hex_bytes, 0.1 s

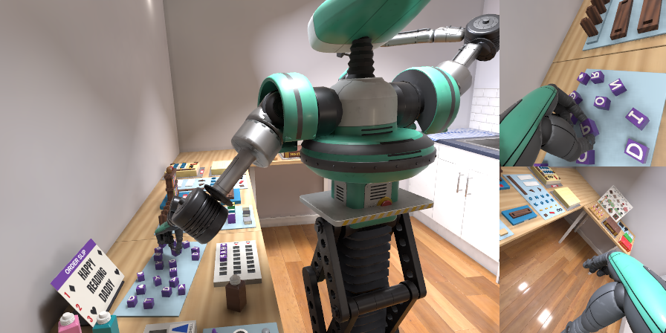R 381 80 1284, 0 100 0, -30 0 95, 96, tips 15 -12 123, 21 106 124, 4 106 125, -13 107 122, -28 104 102. L -297 554 1018, 0 100 0, 73 0 -69, 10, tips 15 -28 124, 15 -63 125, 7 -44 68, -10 -40 61, -21 -40 55. Base. Camera 606, -1 25 97, 100 5 0

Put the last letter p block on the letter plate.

80080080080080080000080080080080080080080080080080080080080080080082E84F7B680E7FF91AFFF800800800800800800800800800800800800800800800800800800
